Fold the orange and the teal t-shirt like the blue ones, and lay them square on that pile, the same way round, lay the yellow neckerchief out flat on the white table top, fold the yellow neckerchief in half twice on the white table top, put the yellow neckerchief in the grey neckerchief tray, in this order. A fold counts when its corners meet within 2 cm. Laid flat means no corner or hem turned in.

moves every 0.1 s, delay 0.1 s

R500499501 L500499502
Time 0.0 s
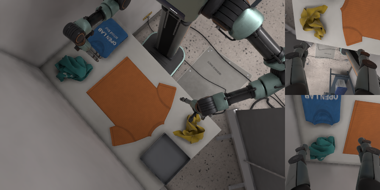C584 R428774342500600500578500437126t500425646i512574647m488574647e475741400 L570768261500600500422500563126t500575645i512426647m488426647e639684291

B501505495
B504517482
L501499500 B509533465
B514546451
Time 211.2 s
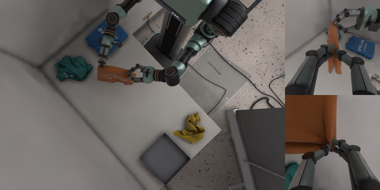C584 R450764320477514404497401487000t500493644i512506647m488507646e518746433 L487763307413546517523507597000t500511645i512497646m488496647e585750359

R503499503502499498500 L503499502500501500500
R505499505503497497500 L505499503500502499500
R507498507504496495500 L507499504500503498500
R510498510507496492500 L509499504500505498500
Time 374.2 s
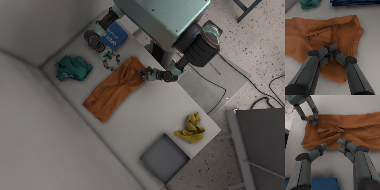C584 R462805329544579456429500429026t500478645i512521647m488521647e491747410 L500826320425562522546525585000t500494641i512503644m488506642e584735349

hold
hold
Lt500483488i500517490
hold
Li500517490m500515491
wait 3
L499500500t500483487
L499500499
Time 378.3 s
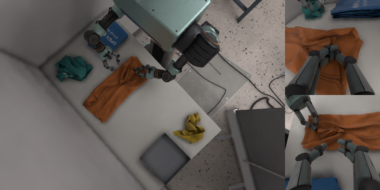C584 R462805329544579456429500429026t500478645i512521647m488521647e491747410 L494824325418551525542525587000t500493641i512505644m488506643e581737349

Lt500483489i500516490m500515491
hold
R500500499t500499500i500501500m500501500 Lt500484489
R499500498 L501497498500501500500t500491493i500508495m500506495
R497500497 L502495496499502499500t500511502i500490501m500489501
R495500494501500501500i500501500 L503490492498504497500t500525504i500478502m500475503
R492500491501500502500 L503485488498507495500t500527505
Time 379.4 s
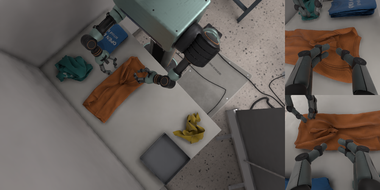C584 R456806322542581458430499429028t500477645i512522647m488522647e488750404 L496815316429561535558523578020t500519647i512483646m488481646e584737346

R482501479502500503500 L492484472496510490500
R479502475502500504500 L486486467496505490500
R477502474502499504500 L480488464497502490500
R477501474502499504500 L476490463497500491500
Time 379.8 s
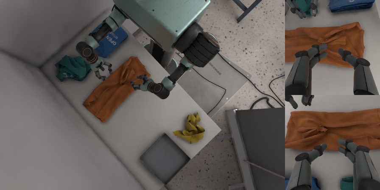C584 R448807313538584461431497428028t500477645i512522647m488522647e482752394 L493809304442572538569519570028t500523646i512478646m488478647e580743338

R479501476502500504500 L473492462497499491500
R480501477502500504500 L472493463497499491500
R481501478502499503500 L471494464497499492500
R481501478502499503500 L470495465497499492500
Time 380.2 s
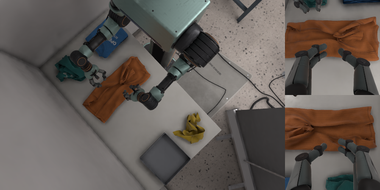C584 R439808303534587464432496427028t500477645i512522647m488522647e475753383 L482806288452580535571512570028t500523645i512478646m488478647e566750327

R480501477502500504500 L469496465497498492500
R479501476502500504500 L468497465496498492500
R479501476502499504500 L469499466496498494500
R479501475502499504500 L469500466496498495500
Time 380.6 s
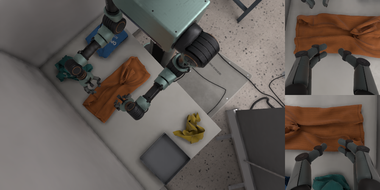C584 R431809293530589467432496426028t500477645i512522647m488522647e467751372 L469805273460587530570507571028t500523645i512478646m488478647e549753315

R479501475502499504500 L469502466495497495500
R478501474502500504500 L468503466495497496500
R478501475501500504500 L468505468495497496500
R479501476501499504500 L469506469495497496500
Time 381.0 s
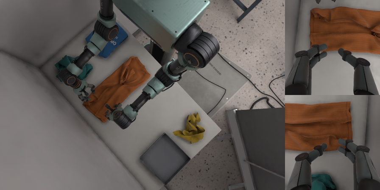C584 R421810282526592470433494426028t500477645i512522647m488522647e458747361 L456807259465591524568507573028t500523645i512478646m488478647e534750302

R482500479501499504500 L472506473496497497500
R486499483501500503500 L478506478496497497500
R491499489501500502500 L486504486
R495499494501500502500 L491501492498499499500
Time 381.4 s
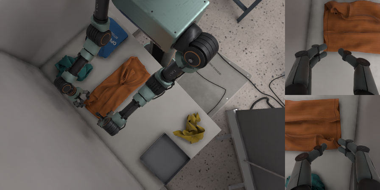C584 R414811273522593472434493425028t500477645i512522647m488522647e450741353 L445810248469593518566507575028t500523645i512478646m488478647e523745291

R498499498 L497500497
L499499500
hold
hold
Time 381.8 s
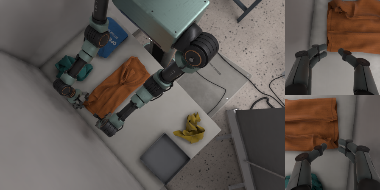C584 R413811272521594472435493425028t500477645i512522647m488522647e448739350 L443810246470594517565507575028t500523645i512478646m488478647e520743289

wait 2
R501499502
hold
L501499502
hold
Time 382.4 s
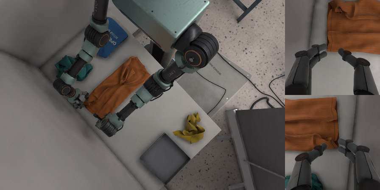C584 R413811272521594472435493425028t500477645i512522647m488522647e449740350 L443810246470594517565507575028t500523645i512478646m488478647e520743289

hold
R501499501
R501503501e498504499 L501503500e499504498
R501511501e498511499 L501511500e499512498
R501518501e498518499 L501518501e499518499
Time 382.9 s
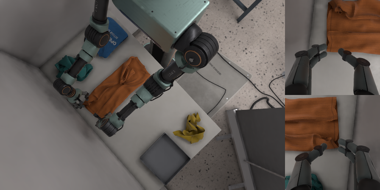C584 R413812272521594472435493425028t500477645i512522647m488522647e449740351 L443812246470594517565507575028t500523645i512478646m488478647e520743289

R500518501e498519499 L501518501e499519499
R500512501e498514499 L501512501e499514499
R501505501
hold
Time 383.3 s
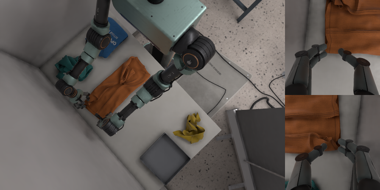C584 R413819272521594472435493425028t500477645i512522647m488522647e449748351 L443818246470594517565507575028t500523645i512478646m488478647e520751289

L501499501
R501499501
hold
R500500500 L500500500
